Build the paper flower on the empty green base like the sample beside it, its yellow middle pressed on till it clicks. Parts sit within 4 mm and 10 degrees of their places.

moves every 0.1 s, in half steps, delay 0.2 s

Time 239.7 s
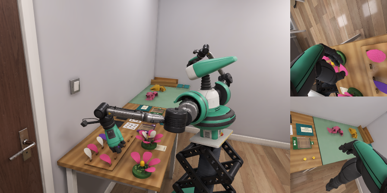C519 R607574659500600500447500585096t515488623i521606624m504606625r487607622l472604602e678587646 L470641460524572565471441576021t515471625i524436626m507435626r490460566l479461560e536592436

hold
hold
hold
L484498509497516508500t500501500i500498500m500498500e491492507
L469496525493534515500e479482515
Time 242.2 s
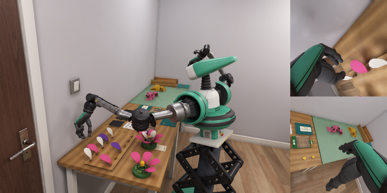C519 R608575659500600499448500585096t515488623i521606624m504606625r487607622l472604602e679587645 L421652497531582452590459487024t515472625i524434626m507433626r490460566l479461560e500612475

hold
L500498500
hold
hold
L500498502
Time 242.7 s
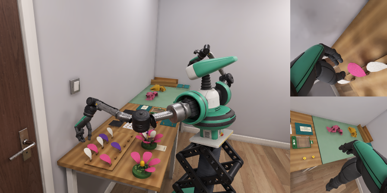C519 R608575659500600499448500585096t515488623i521606624m504606625r487607622l472604602e679587645 L420656497530583452591460487024t515472625i524434626m507433626r490460566l479461560e500613474

L502498502
L502498502
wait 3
Le499516506
Le500530512
Le501538516
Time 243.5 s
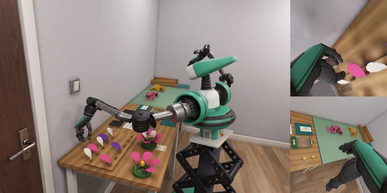C519 R608575659500600499448500585096t515488623i521606624m504606625r487607622l472604602e679587645 L420656497530583452591460487024t515472625i524434626m507433626r490460566l479461560e500613474

L500498500e501536518
L500500500e501536520
Le502538525
Le503538529
Le505536533
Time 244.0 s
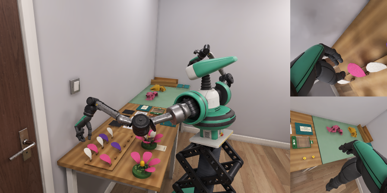C519 R608575659500600499448501585096t515488623i521606624m504606625r487607622l472604602e679588645 L420656498530583452591460487024t515472625i524434626m507433626r490460566l479461560e500622478

Le504534535
Le504532539
Le503532541
Le504528545
hold
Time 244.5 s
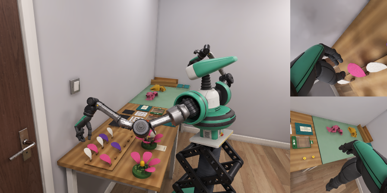C519 R608575659500600499448500585096t515488623i521606624m504606625r487607622l472604602e679587645 L420656497530583453591460487024t515472625i524434626m507433626r490460566l479461560e501631486

Le501508516
hold
hold
hold
L504534499497502493500
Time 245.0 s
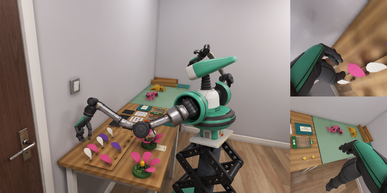C519 R608575659500600499448501585096t515488623i521606624m504606625r487607622l472604602e679588645 L420656498530583452591460487024t515472625i524434626m507433626r490460566l479461560e502635493

L509566497494502485500
L513562494491502472500
L515534494490502466500
L517516495490500466500
L521512493489500470500
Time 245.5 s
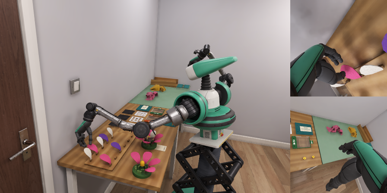C519 R608575659500600499448500585096t515488623i521606624m504606625r487607622l472604602e679588645 L422665497538577449586450488024t515472625i524434626m507433626r490460566l479461560e502635495

L534510490490500474500
L545510487493500481500
L532506489498500489500
hold
L502498498
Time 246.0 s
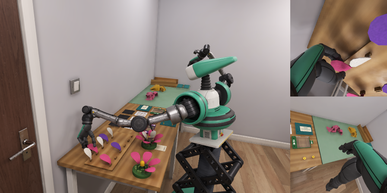C519 R608575659500600499448500585096t515488623i521606624m504606625r487607622l472604602e679588645 L430668495556561443570429492024t515472625i524434626m507433626r490460566l479461560e499631499

hold
hold
Lt500496500i500503500m500504500
Lt500494500i500506500m500506500
Lm500506500
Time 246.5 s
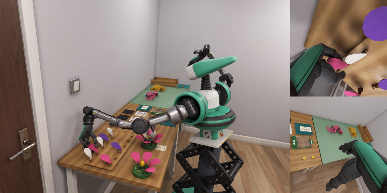C519 R608575659500600499448500585096t515488623i521606624m504606625r487607622l472604602e679588645 L432668494557560443569428492024t515472625i524434626m507433626r490460566l479461560e500632498

Lt500495500i500506500m500506500
Lt500495500i500506500m500506500
Lt500495500i500506500m500506500
Lt500495500i500506500m500507500
Lt500495500i500506500
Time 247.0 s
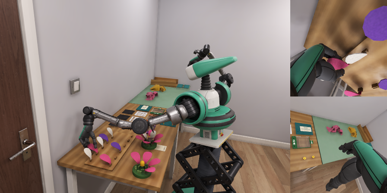C519 R608575659500600499448500585096t515488623i521606624m504606625r487607622l472604602e679588645 L432668494557560443569428492006t515464625i524443626m507443626r490460566l479461560e500632498

Li500503500m500502499
Lt500495498i499502499m499503498r500500499l500500499
L500498500t501490496i499504498m499505497r500500497l500500497
L500484500i499501498l501500497
L500468500t502487496i500502499m500507498r500500497
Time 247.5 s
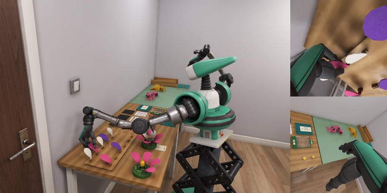C519 R608575659500600499448500585096t515488623i521606624m504606625r487607622l472604602e679588645 L432668494557560443569428493000t515462625i523450626m506447626r490460566l479461559e500632498

L500460500m500506498r500500497l501499497
L502456500t501490497i499505498
L500454502i498507498r500500497l500500498e491468482
L498452502i498506498r500500497l500500498e490444454
L503454494e488434437
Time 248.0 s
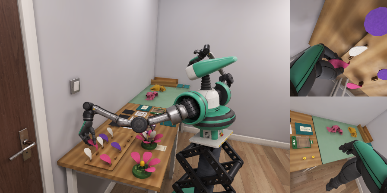C519 R608575659500600499448500585096t515488623i521606624m504606625r487607622l472604602e679588645 L432660494556560443569428492000t515460625i524448626m507448626r491460561l479460555e499630497

L510458490i499505498r499499498l500499498e493442444
L512458492502496498500e499448457
L510456491504496501500e500452465
L529460474517482505500r500499499l500499499e513456425
L557468449535462508500e542466371
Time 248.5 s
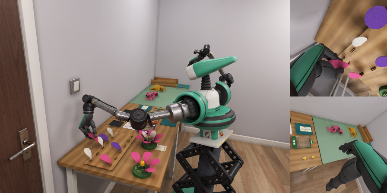C519 R608575659500600499448500585096t515488623i521606624m504606625r487607622l472604602e679587645 L434648493557560444569428493000t515461625i524448626m507448626r490459558l479459552e497616486

L577478428545448512500e572462340
L584480425546448514500m499506497r500499499
L585482431544450518500
L588484436541450519500e649396377
L592490434537448519500e658416405
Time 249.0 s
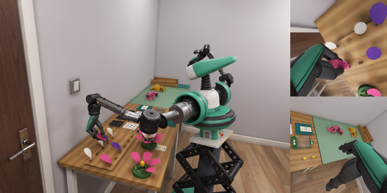C519 R608575659500600499448500585096t515488623i521606624m504606625r487607622l472604602e679587645 L450643481562577486577437497000t515461625i524448626m507448626r490458557l478459551e511604455

L600498426527442509500
L605502416511436496500
L610506415501432482500
L612510415498432473500
L607518419499434469500
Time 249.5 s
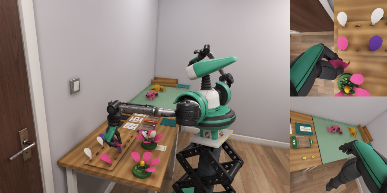C519 R608575659500600499448501585096t515488623i521606624m504606625r487607622l472604602e679587645 L475642464551580531577442524000t515461625i524448626m506448626r490458556l478459551e548584433

L598526425499440469500
L570548447499460480500
L540568468498482489500e517510497
L515572486499496496500
L503560496
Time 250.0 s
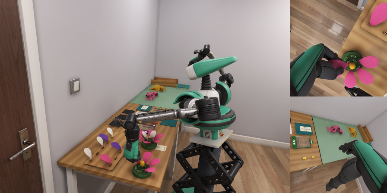C519 R608575659500600499448500585096t515488623i521606624m504606625r487607622l472604602e679587645 L498650448546569556544428554000t515461625i524448626m506448626r490458556l478459551e569577433

L500534500
L500512500
hold
hold
L505510497498508502500
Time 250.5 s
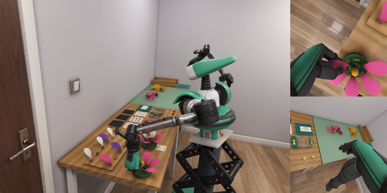C519 R608575659500600499448500585096t515488623i521606624m504606625r487607622l472604602e679587645 L499661448547569556542427554000t515461625i524448626m506448626r490458556l478459551e568580432

L509520495495514503500
L509518497496512501500
L504512499
L502506500
L502504500
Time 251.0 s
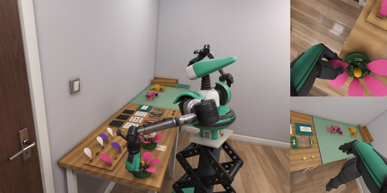C519 R608575659500600499448500585096t515488623i521606624m504606625r487607622l472604602e679587645 L500664447550570551547429553000t515461625i524448626m506448626r490458556l478459551e568580432

L504502499
L504502499499500496500
L498502502494500487500
L491504505490500478500
L485510506487500471500
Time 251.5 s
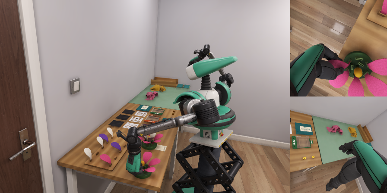C519 R608575659500600499448500585096t515488623i521606624m504606625r487607622l472604602e679587645 L501665447551570550545429553000t515461625i524448626m506448626r490458556l478459551e568580432

L485514508487500471500
L489510506491500482500
hold
hold
L502498498500500500500
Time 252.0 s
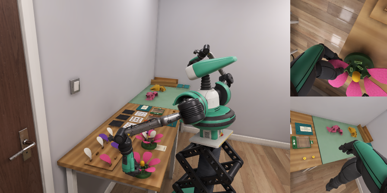C519 R608575659500600499448501585096t515488623i521606624m504606625r487607622l472604602e679588645 L499667448564563544531426560000t515461625i524448626m506448626r490458556l478459551e553581433

Lt500492498i499503499m500504498
Lt500497499i500501499m500502499
Lt500501500i500499500m500499500
Li500499500m500499500
Lt500502500i500498500m500498500
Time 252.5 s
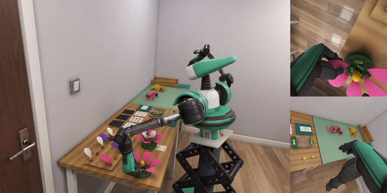C519 R608575659500600499448500585096t515488623i521606624m504606625r487607622l472604602e679587645 L499667448564562544531426560000t515461625i524448626m507448626r490458556l478459551e552581433

Lt500502500i500497500m500497500
Lt500505500i500493500m500493500r500501501l500501501
Lt500510500i500489500m500489500r500503503l500501504
Lt500507499m500491499r500501506l500501503
Lr500501505l501501506
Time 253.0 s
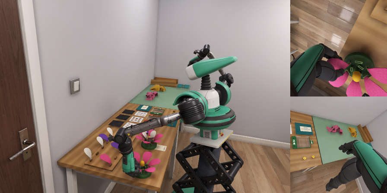C519 R608575659500600499448500585096t515488623i521606624m504606625r487607622l472604602e679587645 L499667448564563544531426560008t515466625i524442626m507442626r490458557l478459552e552581433

Li500499500
Lr500500502l501501504
L498498498500498500500r500500502l500500502
L496496489499494496500r500500502l500500501
L491494480497488491500r500500502
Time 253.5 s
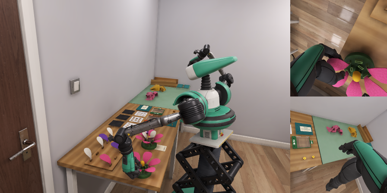C519 R608575659500600499448500585096t515488623i521606624m504606625r487607622l472604602e679587645 L499667448564563544531426560021t515471624i524435626m507435625r490460563l479461559e552581433

L488492474496482487500r500500502
L487490467494482489500
L479484454482488501500
L475474445468494511500
L482448460472498511500
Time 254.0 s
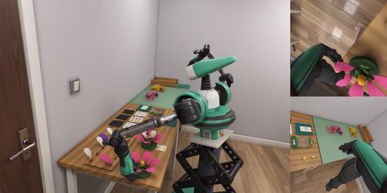C519 R608575659500600499448500585096t515488623i521606624m504606625r487607622l472604602e679587645 L496665441563560550517427566021t515471624i524435626m507435625r490460566l479461559e548581434

L494426485485500508500e526476500
L500416498493500505500
L502418500495500503500
L502432500
L502450502498502500500
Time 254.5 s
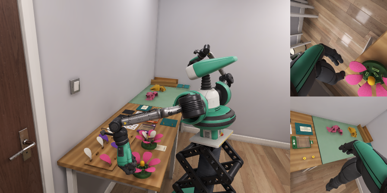C519 R608575659500600500448500585096t515488623i521606624m504606625r487607622l472604602e679587645 L493649434557572539521441578021t515471624i524435626m507435625r490460566l479461559e552576435

L500474500
hold
hold
L500500500
R500498500 L500498500
